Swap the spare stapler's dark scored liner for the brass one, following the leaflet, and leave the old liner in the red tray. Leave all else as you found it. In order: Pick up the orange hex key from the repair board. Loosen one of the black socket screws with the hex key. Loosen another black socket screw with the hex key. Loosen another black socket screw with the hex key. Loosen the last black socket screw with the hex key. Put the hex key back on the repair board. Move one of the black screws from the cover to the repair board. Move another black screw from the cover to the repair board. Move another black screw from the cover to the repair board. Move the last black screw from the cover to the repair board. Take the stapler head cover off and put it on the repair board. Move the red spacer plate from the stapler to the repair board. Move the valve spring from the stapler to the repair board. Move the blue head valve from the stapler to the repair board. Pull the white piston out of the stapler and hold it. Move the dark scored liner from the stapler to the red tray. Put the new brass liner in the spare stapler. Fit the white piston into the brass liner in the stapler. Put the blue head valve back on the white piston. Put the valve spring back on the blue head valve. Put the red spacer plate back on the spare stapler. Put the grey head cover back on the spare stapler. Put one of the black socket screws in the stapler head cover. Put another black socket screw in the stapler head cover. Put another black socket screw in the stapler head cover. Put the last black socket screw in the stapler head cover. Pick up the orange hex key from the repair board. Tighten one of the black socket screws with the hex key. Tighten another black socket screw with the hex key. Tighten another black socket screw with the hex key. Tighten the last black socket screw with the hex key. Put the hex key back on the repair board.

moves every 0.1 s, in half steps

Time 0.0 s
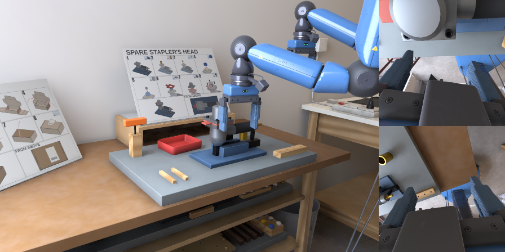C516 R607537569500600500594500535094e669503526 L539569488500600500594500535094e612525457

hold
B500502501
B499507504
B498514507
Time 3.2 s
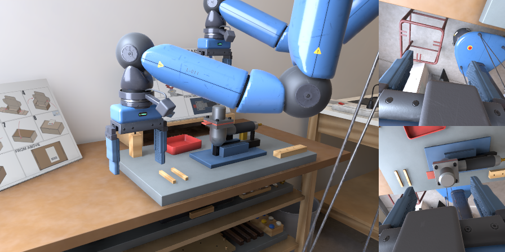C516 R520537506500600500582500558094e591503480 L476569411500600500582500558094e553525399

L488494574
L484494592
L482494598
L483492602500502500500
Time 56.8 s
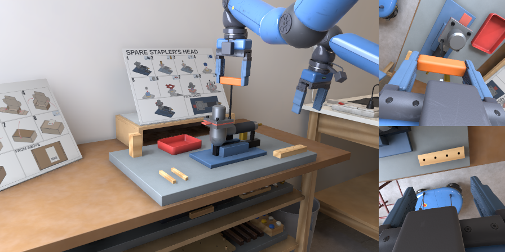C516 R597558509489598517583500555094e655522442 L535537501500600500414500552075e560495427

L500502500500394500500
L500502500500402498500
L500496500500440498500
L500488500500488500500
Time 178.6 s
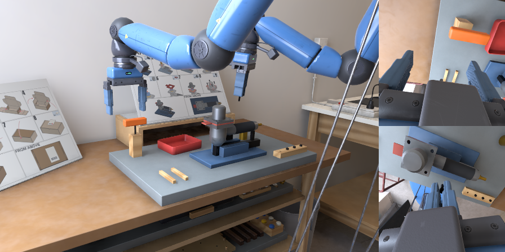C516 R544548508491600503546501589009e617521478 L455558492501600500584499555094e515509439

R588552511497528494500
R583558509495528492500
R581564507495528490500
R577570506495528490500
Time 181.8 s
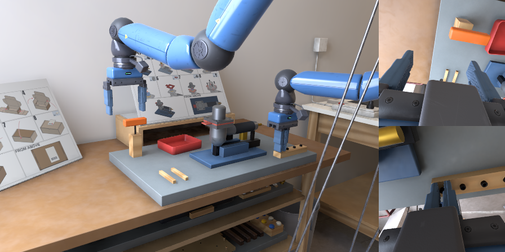C516 R579594512500600500583500555017e644525466 L455558492501600500584500555094e515509439

hold
hold
R500494498
R500488498
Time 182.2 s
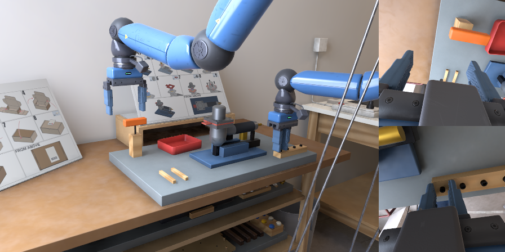C516 R579593512500600500583500555024e644525466 L455558492501600500584500555094e515509439

R494472499502500500500
R482448498
R467432495504500502500
R451426493506500503500
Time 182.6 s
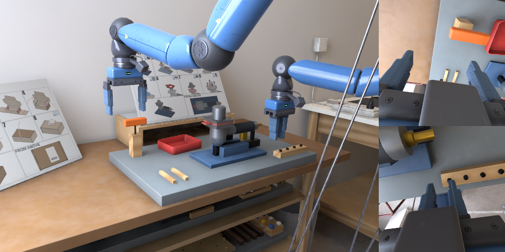C516 R574581511499600503583499555024e643525467 L455558492501600500584500555094e515509439

R439424490507500505514
R432426489507500505500
R428430489507500505528
R424436488506500503500
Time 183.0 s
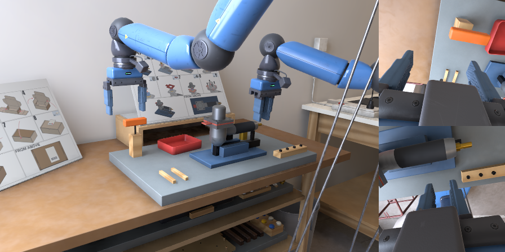C516 R559565509495600508583500555034e634525471 L455558492501600500584500555094e515509439

R422438488506500503533
R422442486505500506500
R418446487505500506500
R414452485507500505500
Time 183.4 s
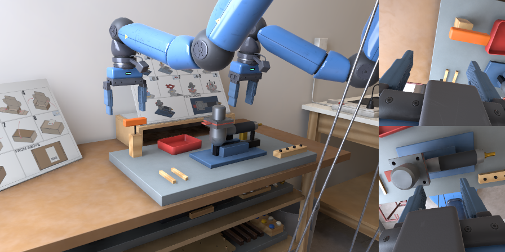C516 R540552505492599513583500555060e619522475 L455558492501600500584500555094e515509439

R420464484506500503500
R430482487504500504500
R449502491502500504500
R474520497502500502500
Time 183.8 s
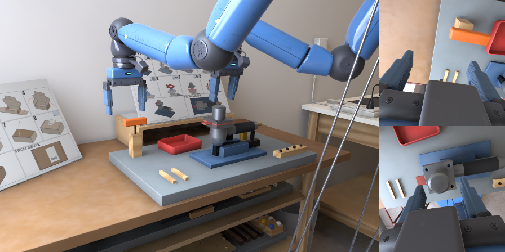C516 R526550503490598516584499555060e607517476 L455558492501600500584499555094e515509439

R490522499
hold
R502502500500500502500
hold
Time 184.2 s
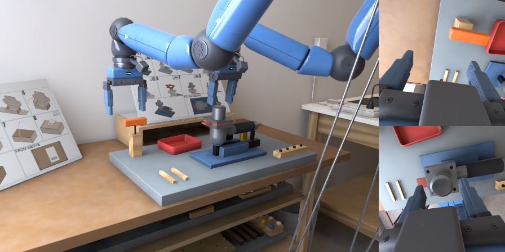C516 R526552503489598517583500555060e607517476 L455558492501600500584500555094e515509439

hold
R500514498
R500530498500498500500
R500534498
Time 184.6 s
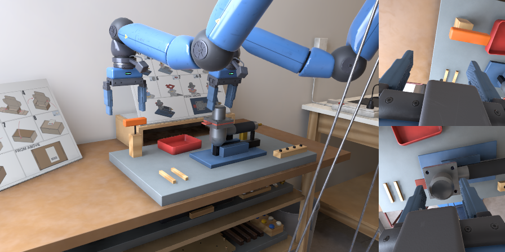C516 R526557503489598517583500556060e608518475 L455558492501600500584499555094e515509439

R500528498500498500500
R500516500
R500504500
hold
R502498500500500500460
R502498500500500500460
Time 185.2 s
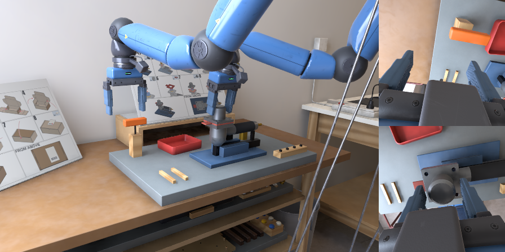C516 R526560503489598516583500556060e608518475 L455558492501600500584499555094e515509439

R500500500500500500460
hold
R500500500500500500460
R500498500500500500460
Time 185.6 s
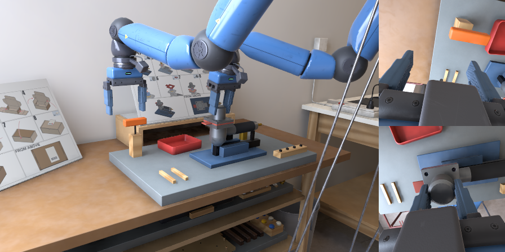C516 R526560503489598516583500556042e608518475 L455558492501600500584500555094e515509439

R500498500500500500490
R500498500500500502490
R500498500500500502490
R502500500500500500500
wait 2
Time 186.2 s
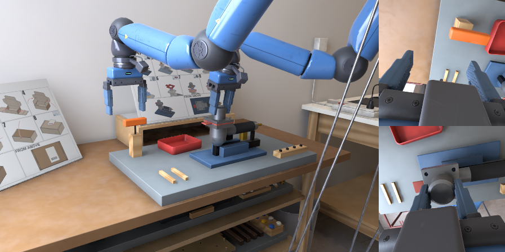C516 R526560503489598516583500556042e609518475 L455558492501600500584500555094e515509439

hold
R500480498 L520496500500490502500
R500460498 L540494502500482502500
R500448500 L547494503500474500500
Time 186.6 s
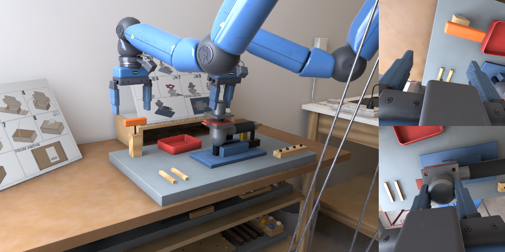C516 R526554502489598516583500556042e608518475 L460558492500600500578500563094e518511438

R502446502 L547496503500466500500
R504458516 L546500501500464500500
R506474534 L546502501500464498489
R510492559 L547502503500462498500
